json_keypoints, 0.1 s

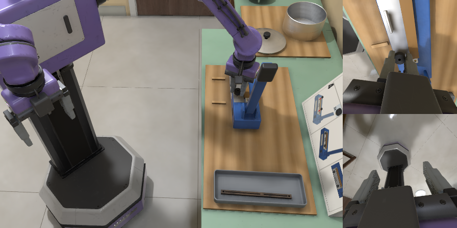R 395 -153 371, 0 0 -100, 0 -100 0, 94. L 463 436 95, 0 0 -100, 94 34 0, 23. Base. Camera 916 -250 957, -48 41 -78, 67 74 -3
{"right": {"points": [395.4, -153.3, 491.5, 395.5, -96.2, 371.5, 395.4, -210.2, 371.4]}, "left": {"points": [463.9, 435.9, 215.2, 483.5, 443.5, 95.2, 443.4, 428.8, 95.3]}, "base": [0.0, 0.0, 0.000]}

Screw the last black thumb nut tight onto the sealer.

{"right": {"points": [395.3, -153.4, 491.4, 395.4, -96.3, 371.4, 395.3, -210.3, 371.4]}, "left": {"points": [464.0, 435.8, 208.1, 473.5, 437.5, 88.1, 453.7, 434.7, 88.1]}, "base": [0.0, -0.1, 0.000]}
